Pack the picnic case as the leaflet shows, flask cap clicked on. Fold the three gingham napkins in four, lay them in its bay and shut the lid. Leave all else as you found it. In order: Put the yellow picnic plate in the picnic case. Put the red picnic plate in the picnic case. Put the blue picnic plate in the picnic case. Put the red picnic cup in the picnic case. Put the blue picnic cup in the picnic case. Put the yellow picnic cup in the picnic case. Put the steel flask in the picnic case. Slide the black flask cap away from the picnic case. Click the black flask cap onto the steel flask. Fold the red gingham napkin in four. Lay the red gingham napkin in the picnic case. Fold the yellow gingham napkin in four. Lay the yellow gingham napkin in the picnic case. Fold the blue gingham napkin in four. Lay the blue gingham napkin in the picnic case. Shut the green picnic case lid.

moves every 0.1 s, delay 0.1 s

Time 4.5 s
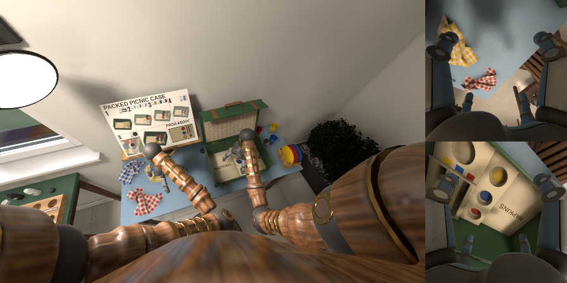C557 R550728364500600500401500488195t500390679i609500679m500609679r391500679e558671261 L434707329500600500599500512196t500610679i610500679m500390679r390500679e509646256

hold
hold
hold
Re496500501
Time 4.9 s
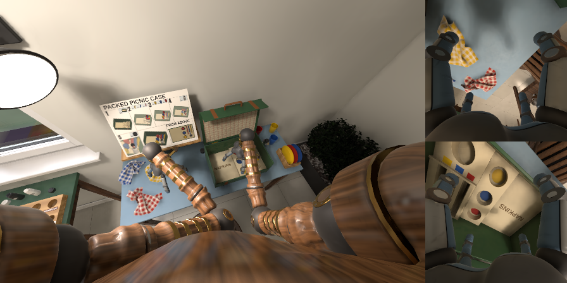C557 R550727364500600500401500488195t500390679i609500679m500609679r391500679e557671261 L434707329500600500599500512196t500610679i610500679m500390679r390500679e509646256

hold
hold
R499498499t500502500i498500500m500498500r502500500e496499501 L498499498500502500500t500498500i498500500m500502500r502500500
R499497498500501500500t500508500i493500500m500492500r507500500e498500501 L497498497500504500500t500492500i492500500m500508500r508500500
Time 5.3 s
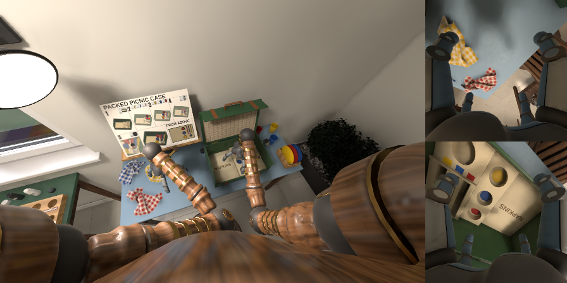C557 R551727364500600500401500488195t500390679i609500679m500609679r391500679e556671261 L434707329500600500599500512196t500610679i610500679m500390679r390500679e509646256

R499495498500502500500t500512500i488500500m500488500r512500500 L496498497500506500500t500488500i488500500m500512500r512500500
R499493498500503500500t500511500i489500500m500489500r511500500 L495498497500507500500t500489500i489500500m500511500r511500500
R501492499501504500500t500508500i489500500m500489500r511500500 L494497497500509500500t500492500i489500500m500511500r511500500
R500491498501504500500t500505500i489500500m500489500r511500500 L494497496500511499500t500495500i489500500m500511500r511500500
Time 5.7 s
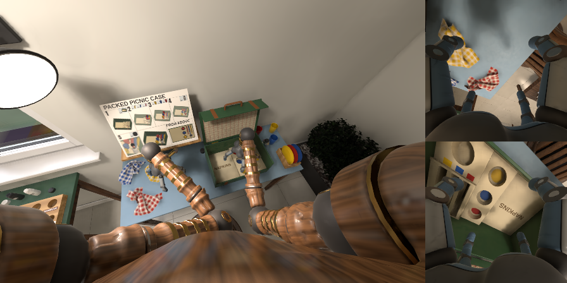C557 R550726364500600499400500491176t500402679i598500679m500597679r402500679e555671261 L433706328499600500600501504176t500598679i598500679m500402679r402500679e506648255

R500490498500504500500t500504500i489500500m500489500r511500500 L492497495500514499500t500495500i489500500m500511500r511500500
R500488498500505500500t500506500i489500500m500489500r511500500 L490497494501515500500t500494500i489500500m500511500r511500500
R500488498500505500500t500507500i489500500m500489500r511500500 L491496494501516500500t500493500i489500500m500511500r511500500
R500488498500505500500t500508500i489500500m500489500r511500500 L491496494500516500500t500492500i489500500m500511500r511500500
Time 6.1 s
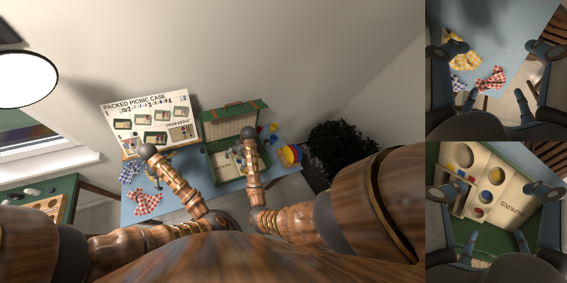C557 R551721364500600500400500498155t500409679i585500679m500584679r415500679e556671261 L430705326500600500599500483156t500590679i585500679m500415679r415500679e501653252

R501488498500505500500t500509500i489500500m500489500r511500500 L490496494499515500500t500492500i488500500m500511500r511500500
R501489498500505500500t500509500i489500500m500489500r511500500 L491496495500515499500t500491500i488500500m500512500r512500500
R501489497500505500500t500509500i488500500m500488500r512500500 L491496495500516499500t500491500i488500500m500512500r512500500
R501489497500505500500t500509500i488500500m500488500r512500500 L491496494500516500500t500491500i488500500m500512500r512500500e484508496
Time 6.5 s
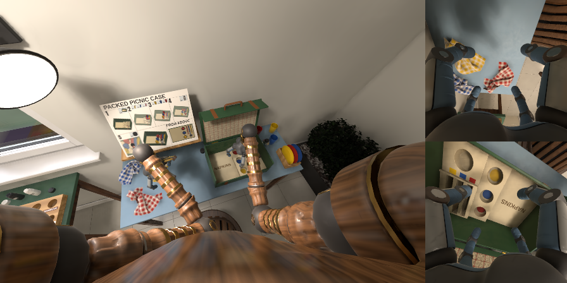C557 R551716364500600500400500506131t500420679i571500679m500571679r429500679e559671262 L426703325500600500591500460132t500580679i571500679m500429679r429500679e493658249

R501489498500505500500t500509500i488500500m500488500r512500500 L491496494500515500500t500491500i488500500m500512500r512500500e485507496
R501490497500505500500t500511500i487500500m500487500r513500500 L491496494500515500500t500489500i488500500m500512500r512500500e483508496
R502490497500506500500t500512500i487500500m500487500r513500500 L491496495500516500500t500488500i487500500m500512500r512500500e482508496
R503490498500506500500t500512500i487500500m500487500r513500500 L491496495500516500500t500488500i487500500m500513500r513500500
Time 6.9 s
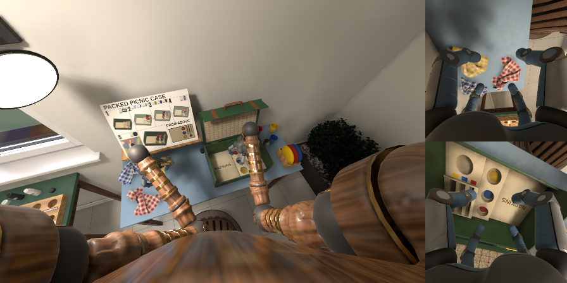C557 R552712363500600500401500514105t500432679i557500679m500557679r443500679e561671263 L422702323500600500579500438105t500568679i557500679m500443679r443500679e486661246

R503491497500505500500t500513500i487500500m500487500r513500500 L491497494500515500500t500487500i494500500m500511500r511500500
R502491497500505500500t500513499i487500499m500487499r513500499 L491497494500515499500t500487500i494500500m500506500r506500500
R501489500500505500500t500513499i487500499m500487499r513500499e529498508 L490496494500516499500t500487500m500503500r503500500e492503503
R502491498500505500500t500513500i487500500m500487500r513500500e546496510 L491496494500516500500t500496499i492500498m500507498r507500498e502498509
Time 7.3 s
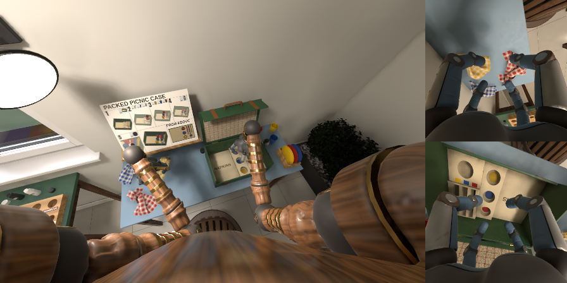C557 R553708363500600501403500523073t500449679i541500679m500541679r459500679e562671264 L418700321500600500561500421076t500551679i546500679m500456679r456500679e479664243

R506494495499505500500t500512500i490500500m500494500r510500500e548494508 L492496495500516500500t500489496i481500493m500519493r519500493e506497511
R506493495499505501500t500512500i495500500m500495500r505500500e543492508 L492495495500516500500t500498499i498500499m500502499r502500499e505497511
R504492496500505501500t500512500i497500500m500497500r503500500e534492508 L491495494500515501500t500492498i493500498m500507498r507500498e505497511
R503492496500505501500t500506497i488500495m500487495r512500495e527493507 L491496494500515501500t500502502i510500504m500489504r489500504e505497511
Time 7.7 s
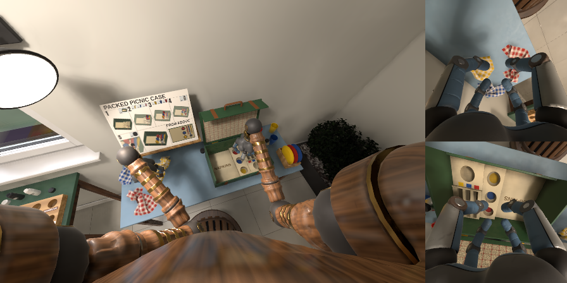C557 R554705362501600500404501529048t500463679i529500679m500531679r471500679e581668267 L415699319501600500542500409054t500541677i533500675m500468675r468500675e481663247

R502491496500505501500t500501500i499500500m500498500r501500500e523493507 L491497494500516500500e504497511
R502491497500505501500t500502500i497500499m500497499r503500499e522492508 L490497494500516500500e503497511
R503492497500505500500t500511496i488500494m500488494r512500494e521492508 L490496495500516500500e503497512
R503492497499506500500t500500501i503500501m500503501r497500501e519492507 L491496495500515500500i501500500m500499500r499500500e503497512
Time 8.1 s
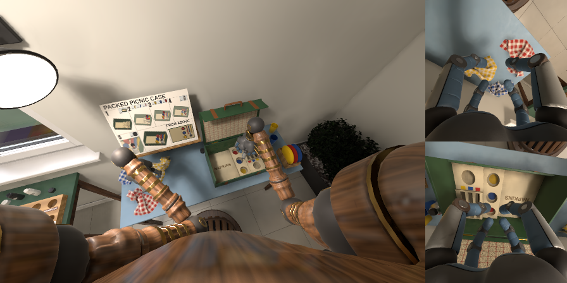C557 R556701361500600500407500537034t500470678i523500677m500524677r477500677e592665269 L411697317500600500519500402063t500542678i540500679m500459679r459500679e484662252

R503491497499506501500t500499501e517493507 L491496495500515501500e503497511
R503491497500505501500t500496503e516493506 L491496494500516501500e503497511
R502491497500505500500e516493506 L491496494500516500500e502497512
R502491497500505500500e515492506 L491496494500515500500e501497512
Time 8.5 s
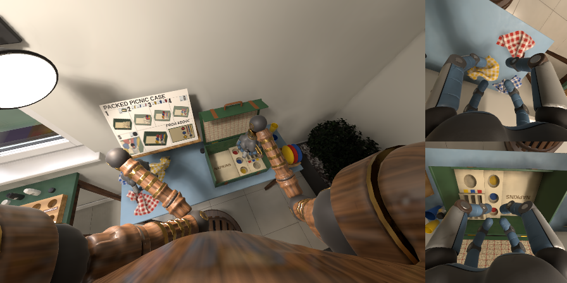C557 R557697360500600500411500546033t500473678i525500678m500526678r475500678e600662272 L407695315500600500491500400065t500542679i542500679m500458679r458500679e485660257

R503492497500505500500e514492506 L491497494500515500500e501497512
R503492497500505500500e514493506 L491497494500516500500e501497512
R503491497500505500500e513493506 L490496495500516500500e500497512
R502491497500505500500e512493506 L490496495500515501500e500497512
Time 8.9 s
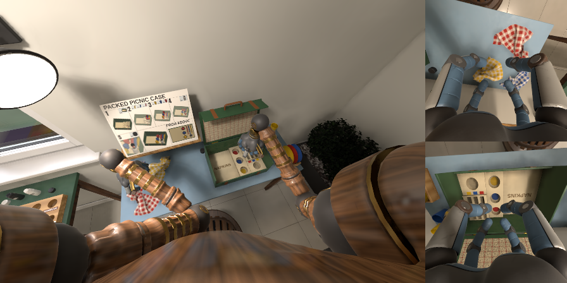C557 R559694359500600500415500553034t500473679i527500679m500527679r473500679e607659274 L403694313501600500467500406065t500542679i542500679m500458679r458500679e486659262

R502492497500505500500e511493505 L492497495500514501500e500497510
R502494498500504500500e509494504 L493497495500512500500e500497509
R501494498500503501500e507495504 L494498495500510500500e499498506
R500495498500503500500e506496504 L495499496500508500500e498500503
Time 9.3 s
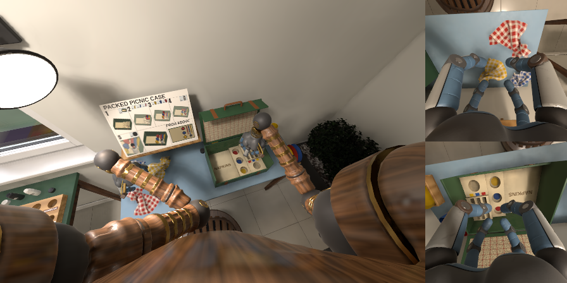C557 R560691359501600500419500558034t500473679i527500679m500527679r473500679e611656275 L400692311500600500449500414065t500542679i542500679m500458679r458500679e486657267

R500496498500502500500e507495505 L496499497500506501500e498501501
R500497498500501500500e508494505 L497499497500504501500e499501500
Re505496503 L498499498500502500500e499500500
hold
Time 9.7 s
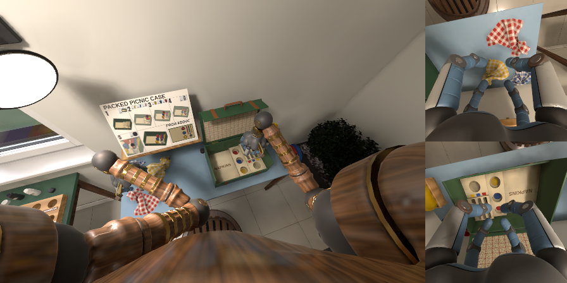C557 R561689358500600500421500561034t500473679i527500679m500527679r473500679e615654277 L398692310499600500439499421065t500542679i542500679m500458679r458500679e486657267

hold
hold
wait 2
R499498497
hold
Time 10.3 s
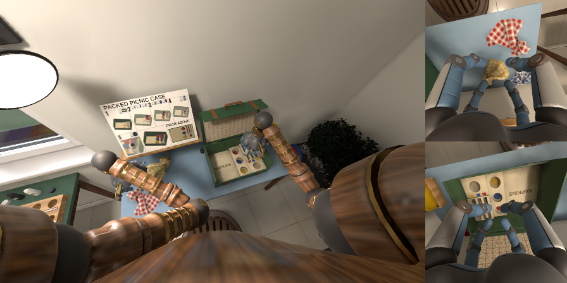C557 R561689358500600500421500561034t500473679i527500679m500527679r473500679e615654276 L398692310500600500439500421065t500542679i542500679m500458679r458500679e485657267

hold
hold
B500499500
B501494501
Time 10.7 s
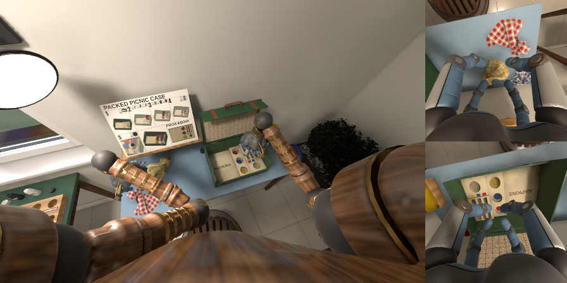C557 R561689358500600500421500561034t500473679i527500679m500527679r473500679e615654276 L398692310500600500439500421065t500542679i542500679m500458679r458500679e485657267

B501486503
B502479505
B503472507
B504465508
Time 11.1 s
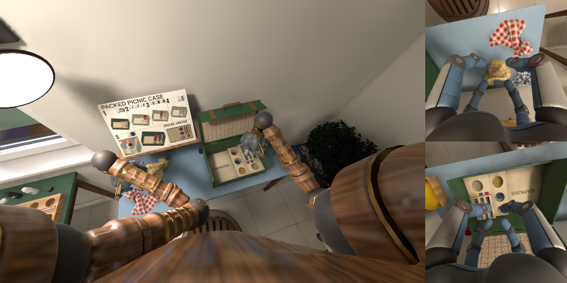C557 R561689358501600500421500561034t500473679i527500679m500527679r473500679e615654276 L398692310500600500439500421065t500542679i542500679m500458679r458500679e485658267

B504459510
R501500499 B505455511
B506450512
B506446512
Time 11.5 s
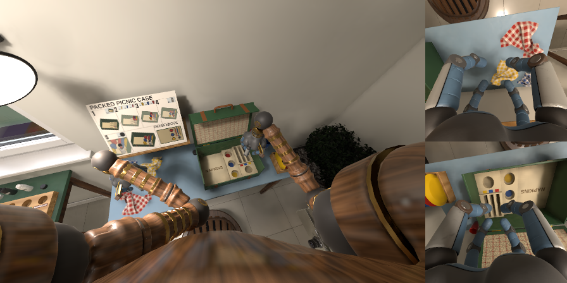C557 R561689358500600500421500561034t500473679i527500679m500527679r473500679e615654277 L398692310500600500439500421065t500542679i542500679m500458679r458500679e486657267

B506444513
B507442513
B507441514
L500500499 B506441514
